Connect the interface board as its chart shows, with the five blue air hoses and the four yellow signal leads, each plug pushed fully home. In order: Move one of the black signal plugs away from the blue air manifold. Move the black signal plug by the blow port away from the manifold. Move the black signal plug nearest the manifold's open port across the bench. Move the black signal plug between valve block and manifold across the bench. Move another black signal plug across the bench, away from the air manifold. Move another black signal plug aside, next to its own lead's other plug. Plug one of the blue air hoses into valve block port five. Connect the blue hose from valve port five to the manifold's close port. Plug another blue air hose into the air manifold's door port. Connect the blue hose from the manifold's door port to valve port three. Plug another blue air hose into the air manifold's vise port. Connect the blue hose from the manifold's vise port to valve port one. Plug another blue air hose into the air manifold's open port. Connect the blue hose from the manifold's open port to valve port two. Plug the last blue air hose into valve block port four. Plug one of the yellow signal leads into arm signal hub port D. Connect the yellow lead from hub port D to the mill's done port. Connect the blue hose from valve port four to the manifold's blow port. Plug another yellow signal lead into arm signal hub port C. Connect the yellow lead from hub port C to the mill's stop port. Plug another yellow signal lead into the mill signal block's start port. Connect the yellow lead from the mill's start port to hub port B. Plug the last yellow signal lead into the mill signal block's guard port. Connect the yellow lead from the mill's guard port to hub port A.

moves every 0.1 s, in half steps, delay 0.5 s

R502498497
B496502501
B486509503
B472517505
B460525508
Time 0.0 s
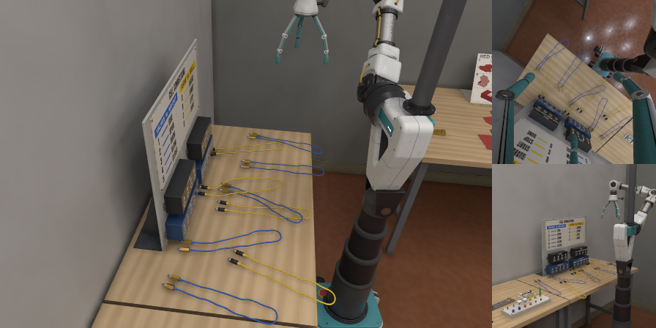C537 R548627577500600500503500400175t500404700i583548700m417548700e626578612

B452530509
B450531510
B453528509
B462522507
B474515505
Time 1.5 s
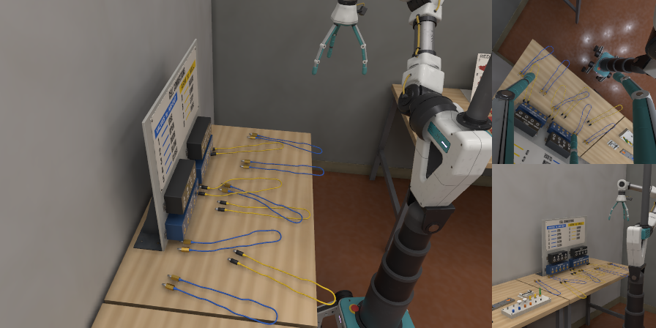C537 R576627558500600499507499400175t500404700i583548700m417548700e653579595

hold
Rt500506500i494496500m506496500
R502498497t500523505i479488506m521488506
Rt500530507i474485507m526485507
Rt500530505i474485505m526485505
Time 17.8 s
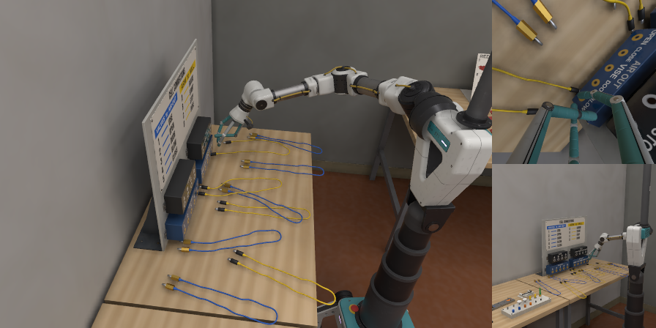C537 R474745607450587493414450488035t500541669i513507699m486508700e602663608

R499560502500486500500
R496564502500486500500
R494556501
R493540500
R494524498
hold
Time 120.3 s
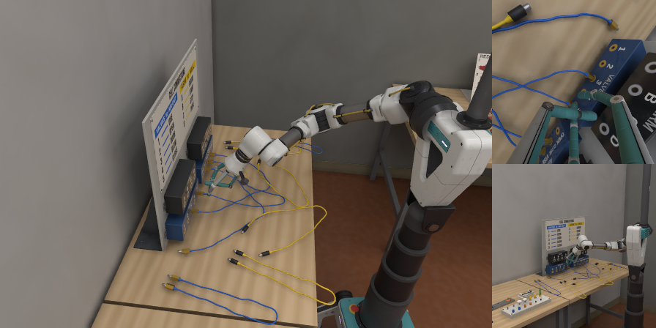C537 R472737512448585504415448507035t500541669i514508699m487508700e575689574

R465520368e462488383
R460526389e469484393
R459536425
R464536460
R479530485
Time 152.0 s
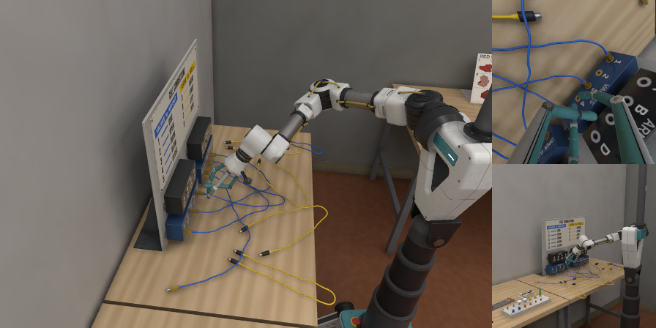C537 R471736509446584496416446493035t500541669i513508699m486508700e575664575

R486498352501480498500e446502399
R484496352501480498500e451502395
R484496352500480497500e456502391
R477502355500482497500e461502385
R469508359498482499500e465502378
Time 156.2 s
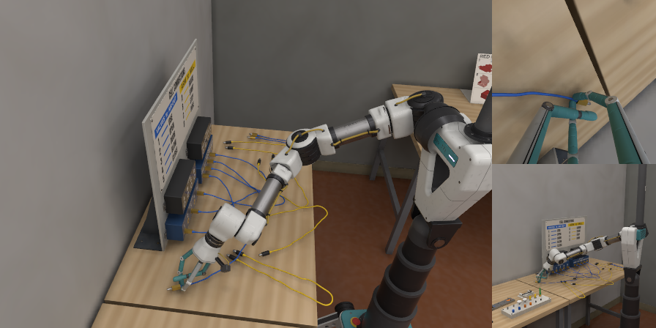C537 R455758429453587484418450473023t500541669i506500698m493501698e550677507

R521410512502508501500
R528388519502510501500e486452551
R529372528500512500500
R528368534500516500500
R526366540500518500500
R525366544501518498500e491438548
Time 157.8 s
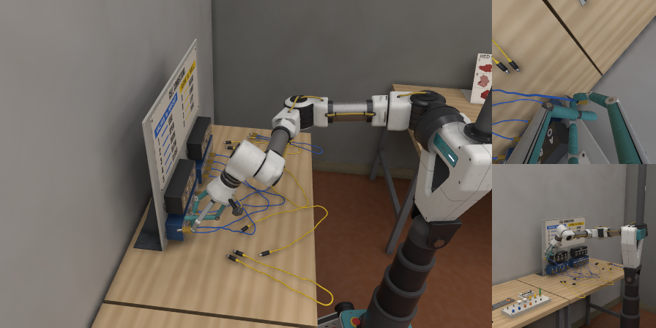C537 R466708447450587495414450492023t500541669i506501698m493502698e547656530

R533574589503516500500e544532570
R520604563501512498500e537544548
R509626543501508498500e531556529
R503634531500508500500e528560519
R498636523e523560509
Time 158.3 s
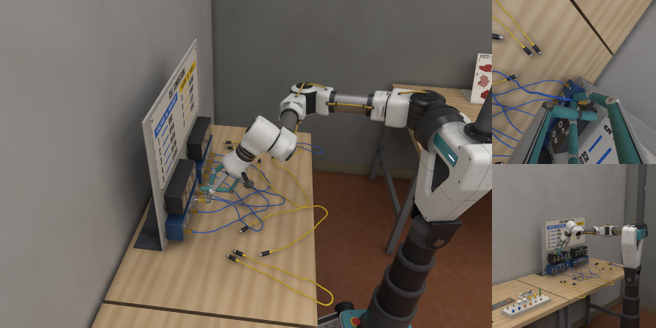C537 R475702471450587502414450505023t500541669i506501698m493502698e554655549

R496636517e518560498
R483624510e513552492
R471606507
R459576506
R456548504
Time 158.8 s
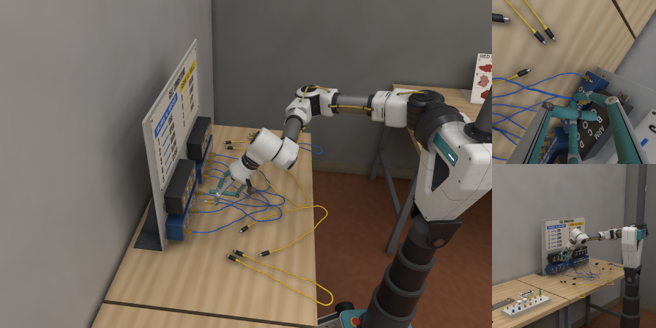C537 R479722485451587507414450512023t500541669i506501698m493502698e561663559

R467522502
R483508500
hold
hold
hold
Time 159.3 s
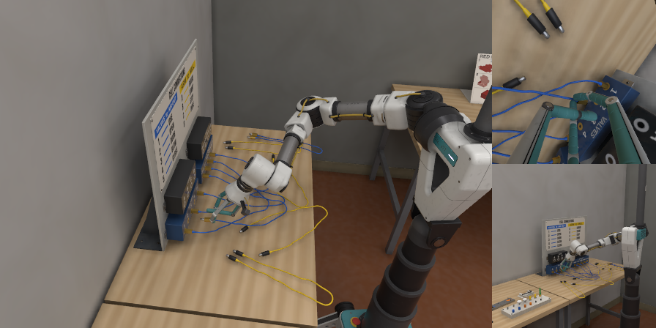C537 R475746488451587508414450514023t500541669i506501698m493502698e563673557

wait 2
R493494500
R483492500500502500500
R476490500
R478490500
R483492500500502500500
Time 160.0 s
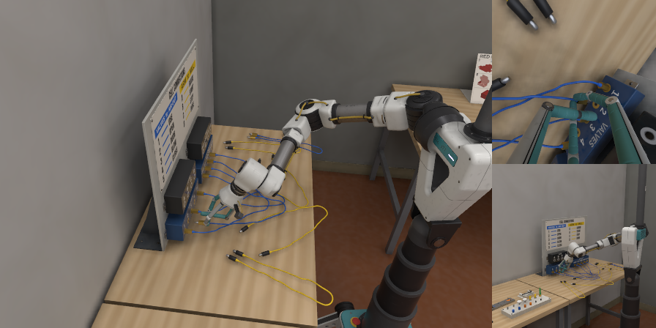C537 R470749489451587507414450514023t500541669i506501698m493502698e562674555

R487494501
R488496499
R488498499
R490498498
R491500499
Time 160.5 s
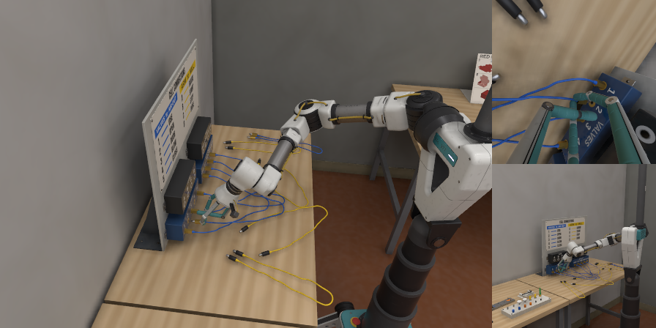C537 R467749489451587508415450514023t500541669i506501698m493502698e561674553

R490500500
R490500500
hold
hold
R496496499
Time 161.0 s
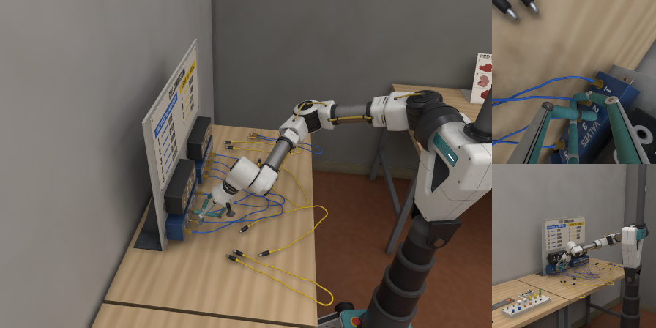C537 R464748489451587508414450515023t500541669i506501698m493502698e560674552

hold
hold
R492496501501500508500
R486496502502500514500
R481496503502500518500
R479496502502500518500
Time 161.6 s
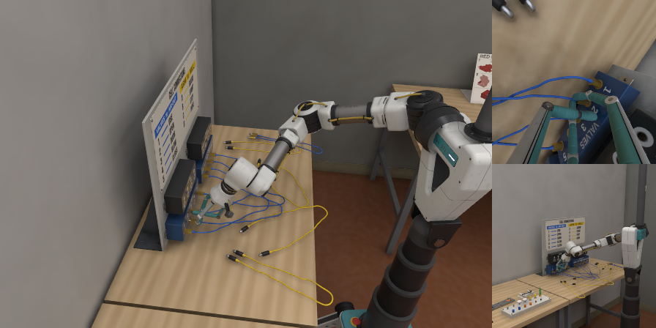C537 R463749489451587508414450515023t500541669i506500698m493501698e560674551

R477494501502500518500e503506502
R474494502503500517500
R471492504
R468490504
R469490505i494511501m511510500
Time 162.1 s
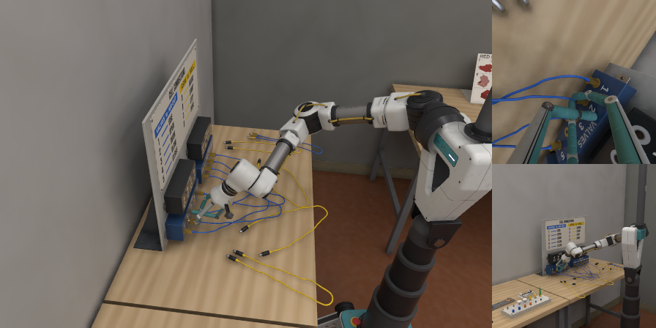C537 R462749489447584509417446514023t500541669i506499697m492499698e560675551

R481492503i491517501m516513500
R493496503i492518502m518512500
R504500501i493518503m520510500
R514502498498502496500i493518503m522509498
R519502497498502489500i491517501m524508495
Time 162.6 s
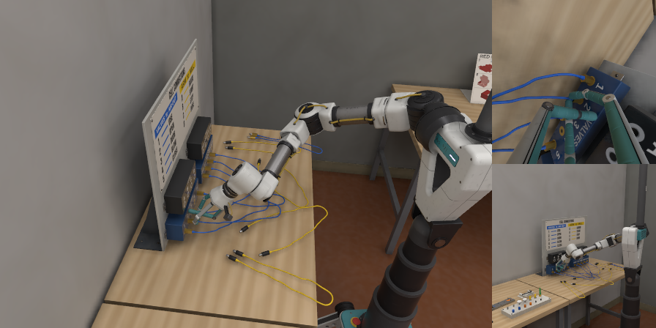C537 R458748490440580509422440514029t500541669i505491695m491492695e561676551

R515502496498500489500
hold
hold
hold
hold
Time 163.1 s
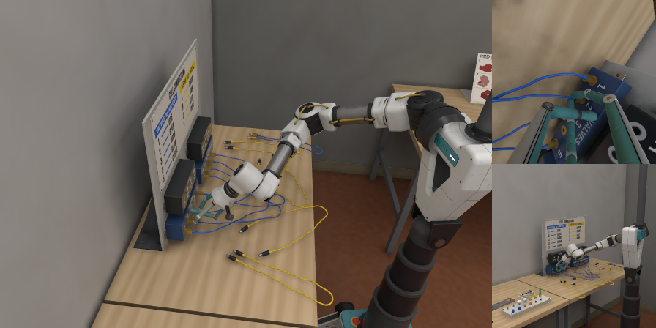C537 R460748490441580509421440514024t500541669i508497699m494497700e561676551

Ri505503500m491505500
Ri509505500m488507499
Ri512507500m489507498
Ri507504500m487510500
Ri498499500m493506501
Ri494497500m501499501
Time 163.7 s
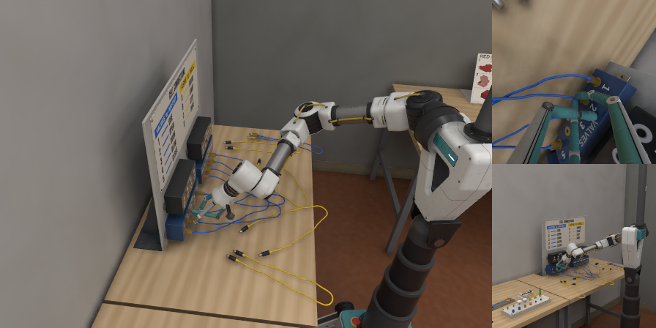C537 R462749490445583509418444514025t500541669i510504700m496504701e561676552

Ri494498500m506495501
Rm506495500
hold
hold
Rm501499500
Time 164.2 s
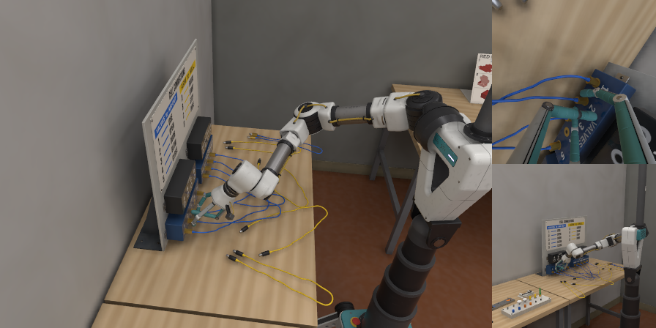C537 R461749490444583509419444514044t500541669i518509700m480514700e561676552

hold
R510484500
R523464502
R538442522e515470545
R547434555500500497500e530458572
R551440591500498497500
R553454617
R553470630
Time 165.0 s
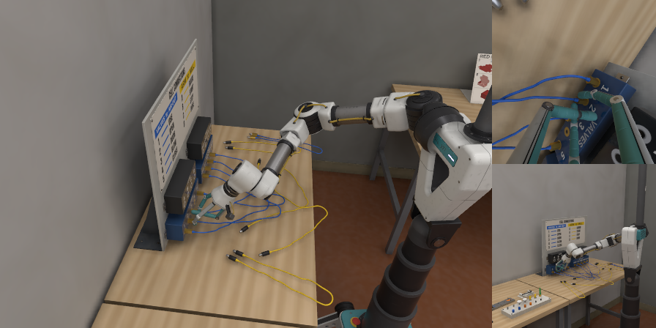C537 R462749490444583509419444514035t500541669i514508700m487508700e561676552

R552482636501498498500
R552490636501496498500e591464597
R552494639e594462590
R553498637501496496500e595456583
R553496637
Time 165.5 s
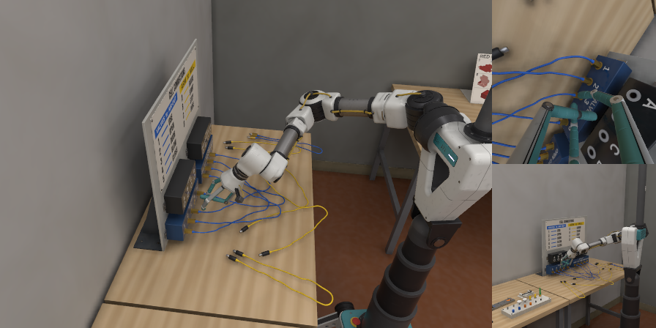C537 R470738501445583508418444514035t500541669i514508700m487508700e568669566

R552496639
R553496637500498497500
R552496639
R552496639501496498500
R552498639
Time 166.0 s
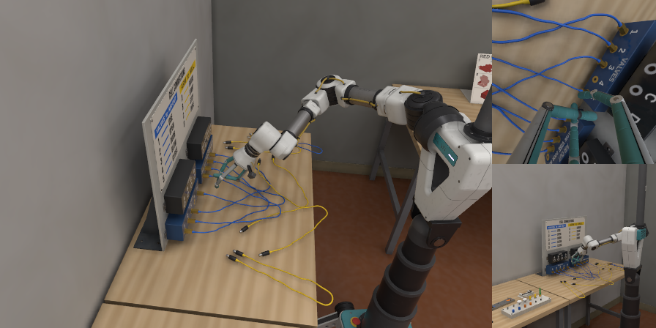C537 R480736529446584507417445512035t500541669i514508700m487508700e586662585

R552496639501496498500
R552496639
R552496639500498497500
R552496639500498497500
R551494637
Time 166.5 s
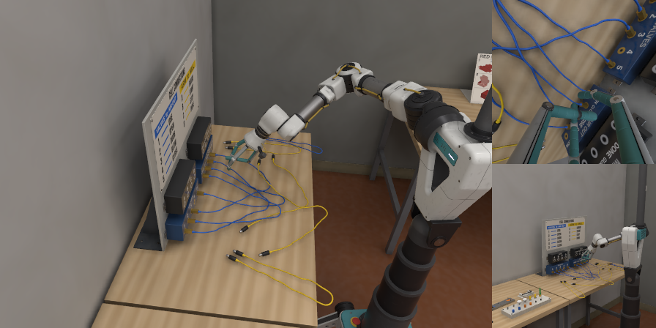C537 R489736554447585506416447511035t500541669i514508700m487508700e606654597

R552496639501498498500
R552496639501498498500
R553496637
R551496637501498498500
R552498636501496498500
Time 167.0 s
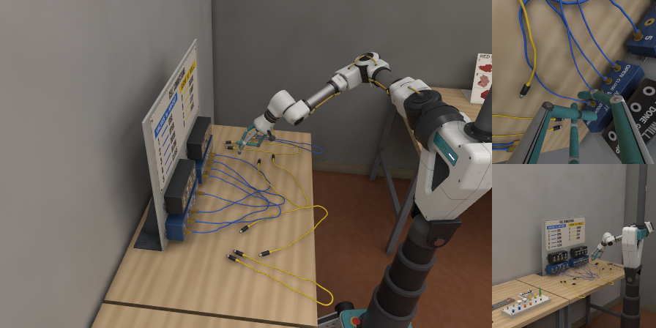C537 R500737585448585505415448509035t500541669i514508700m487508700e623646603

R552504636e516498501
R549512629
R544520619500498497500
R531528592
R510538558
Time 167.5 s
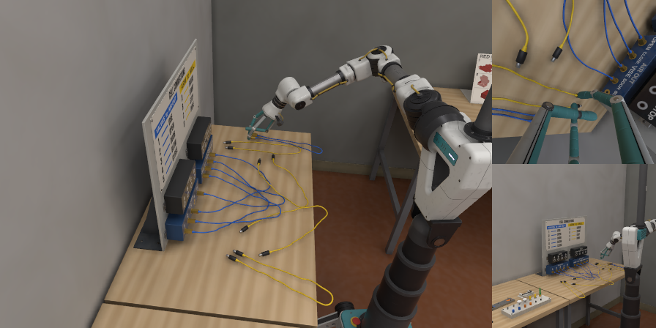C537 R510737613449586504414449508035t500541669i514508700m487508700e633640604

R498536528
R496524509
hold
hold
hold
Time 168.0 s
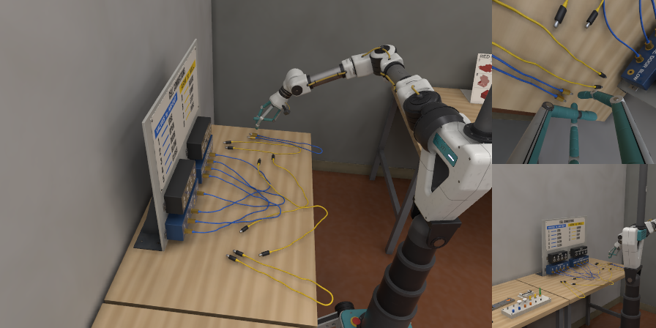C537 R519740638450586503414450506035t500541669i514508700m487508700e635640604

hold
hold
hold
hold
R502496494
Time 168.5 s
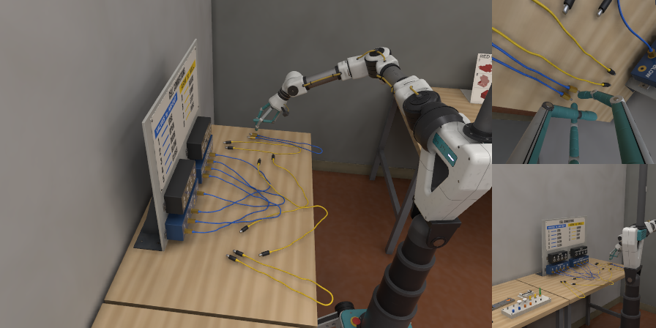C537 R518745642450587503413450506035t500541669i514508700m487508700e632642604

hold
hold
hold
Ri502501500m498501500
hold
Ri501501500
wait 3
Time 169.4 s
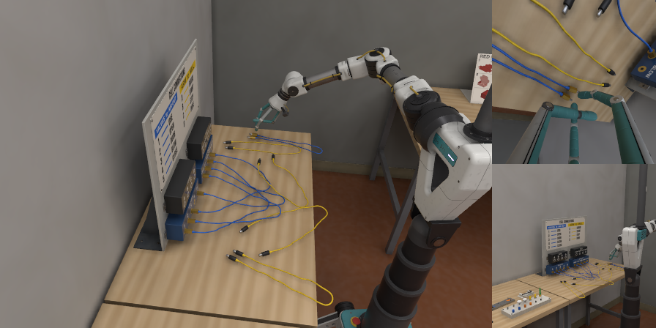C537 R518745642450587503413450506036t500541669i515508700m486508700e632642604

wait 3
R495506497
R485516497
R478524497502502501500
R475528497
R478528497502504501500
R482530497e457520495
R488532496
R495534497
R507534497
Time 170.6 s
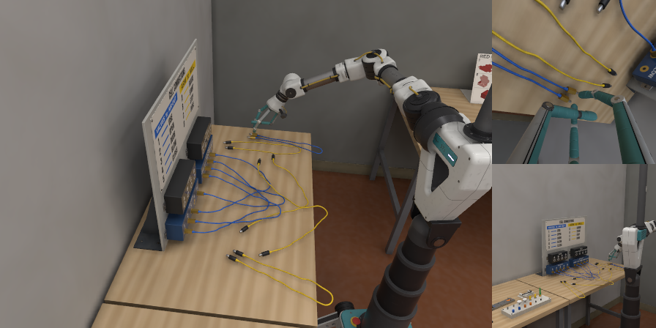C537 R516748642450587503414450506037t500541669i515509700m485509700e629644604

R515528496
R526518494
R535508492
R542502493
R539498493
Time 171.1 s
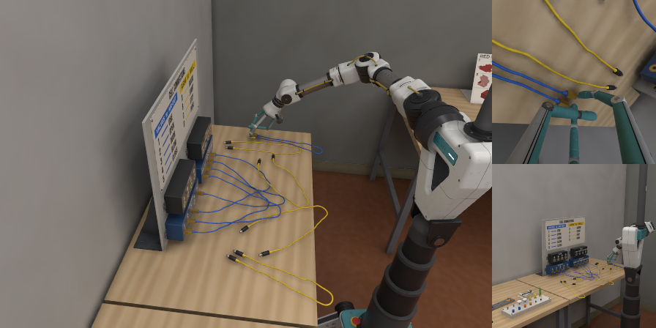C537 R512755642450587504414450507037t500541669i515509700m485509700e623647603

hold
R511496495m499500499
R499496494
R493496495
R493496495
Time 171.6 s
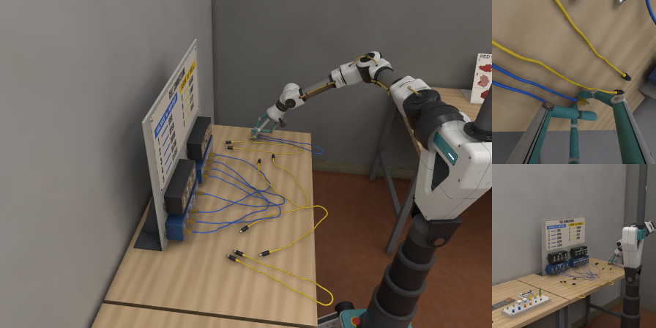C537 R517759642450586504414450507037t500541669i515509700m485509700e625647603

Rm500500501
hold
hold
hold
Ri485491496m515491496
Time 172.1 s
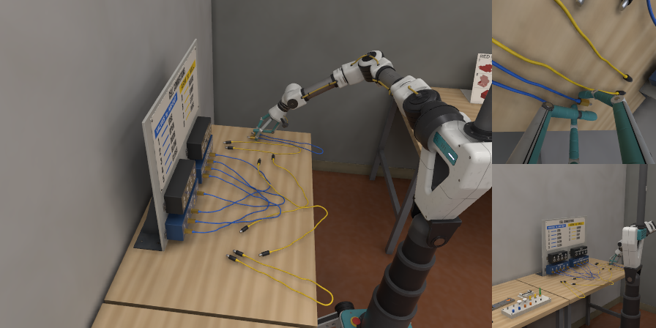C537 R519759642450586504414450507038t500541669i515509700m484509699e626646603

hold
Ri487493497m513492497
Ri487494496m515493495
Ri481492493m521492492
Ri477492491m524492490
Ri474494489m526494489
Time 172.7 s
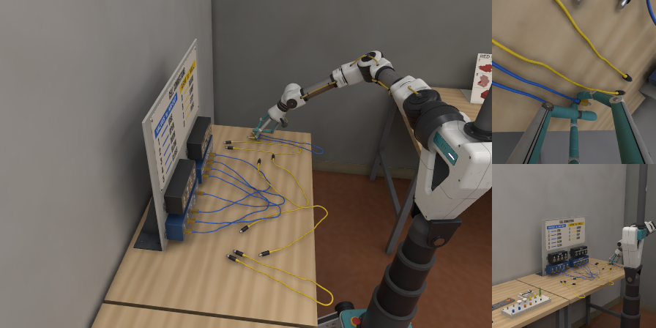C537 R518759642450586504414450507033t500541669i512507699m487507699e626646603

Ri472496488m528496488
Ri471499488m529498488
hold
hold
hold
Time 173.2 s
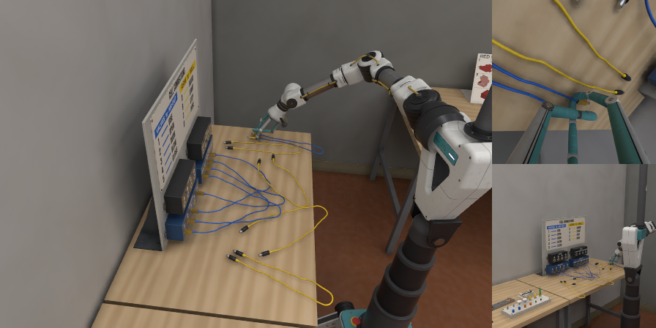C537 R518758642450586504414449507024t500541669i507500698m493501698e626646603

R497472493
R490444490
R480408484
R476386476
R467372467
R463368459
R459366454
R458368449
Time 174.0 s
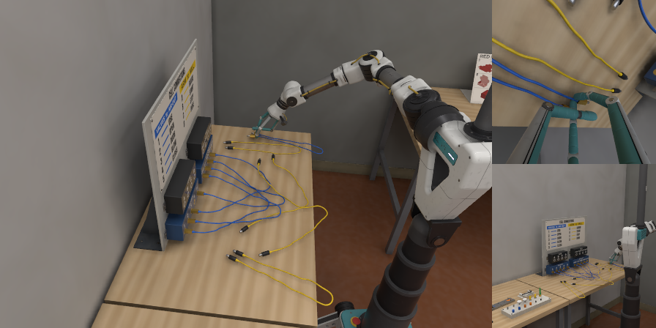C537 R517754642450586504414450507024t500541669i507502698m493502698e627645603

R458368449
R457370446
R456376438
R457390421
R459416401
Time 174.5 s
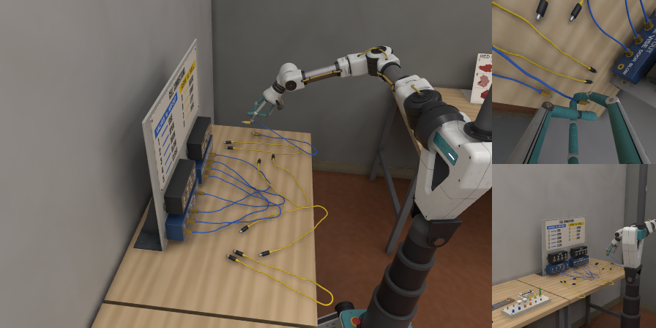C537 R510730635450586505414450507023t500541669i507502698m493502698e631641604

R461442380
R465464368
R465476361
R466482360
R466482357
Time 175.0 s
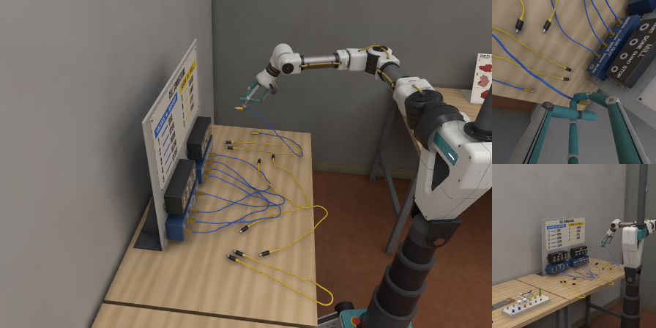C537 R501706623450586504414450507023t500541669i507502698m493502698e629640604

R467482358
R467484358e437510485
R469488359e430506481
R472496359
R478516360
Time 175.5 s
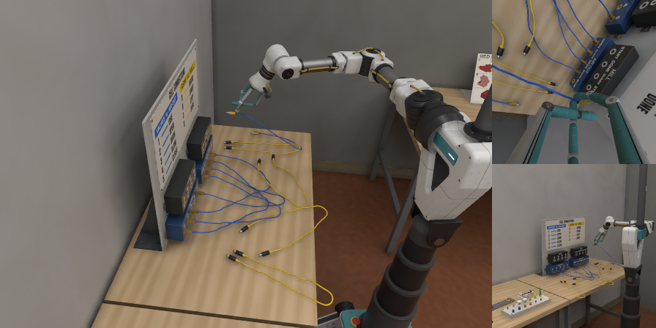C537 R493700597450587505414450507023t500541669i507502698m493502698e622642603

R483536364
R489552368
R493562371
R494568372e440530468
R494570372e439536462
